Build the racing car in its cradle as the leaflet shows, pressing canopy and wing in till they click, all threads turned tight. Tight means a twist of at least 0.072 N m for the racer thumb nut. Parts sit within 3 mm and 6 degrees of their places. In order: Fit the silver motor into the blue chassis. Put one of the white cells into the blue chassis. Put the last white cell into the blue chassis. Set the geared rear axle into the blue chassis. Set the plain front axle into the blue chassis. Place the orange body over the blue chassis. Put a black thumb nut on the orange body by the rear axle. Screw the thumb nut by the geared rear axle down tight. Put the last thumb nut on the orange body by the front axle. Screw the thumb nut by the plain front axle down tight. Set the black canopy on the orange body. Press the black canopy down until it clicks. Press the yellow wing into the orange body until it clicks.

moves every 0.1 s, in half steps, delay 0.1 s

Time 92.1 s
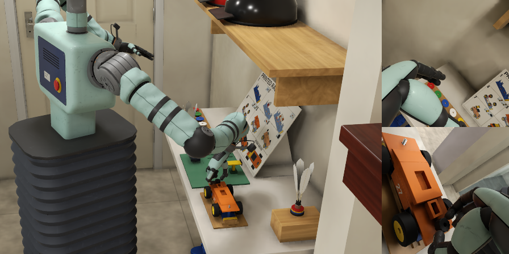C525 R531723625508599507425510435012t514522591i514557591m505537562e511662577 L460661774580526445454466418081t513510603i518411604m503411605e364591769

hold
hold
R499498498t500503500i500497500
R501498497500502500500t500505499i500495500
Rt500505500
Rt500502500i500495500
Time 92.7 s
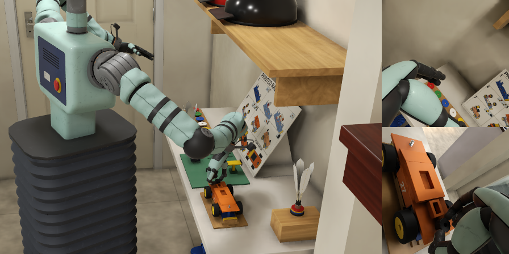C525 R531723625507599507427510432009t514524591i515554592m505537562e511663577 L460661774580526445454467418081t513510603i518411604m503411605e364591769

Rt500500499i500498499
R499496498499504498500t501503498i501496498m500500498
R499498498499518498500t501506497i501494496m500500497
R500498500500538500500
R498496501500566500500t500507497i501493497m500500497
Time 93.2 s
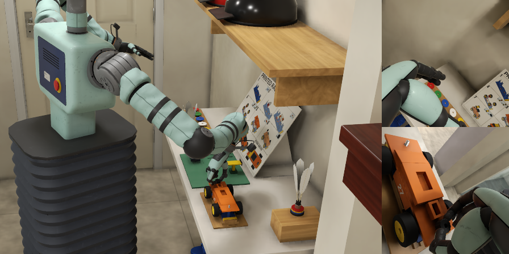C525 R531724625509599506421510440007t515525590i515553591m505537560e511663577 L460661774580526445454467418081t513510603i518411604m503411605e364591769

R498496501500588500500
R500496500502600499500m500500497e477508469
R500498500502604499500t501506498
R499498498500604500500
R500498500500604500500m500500498
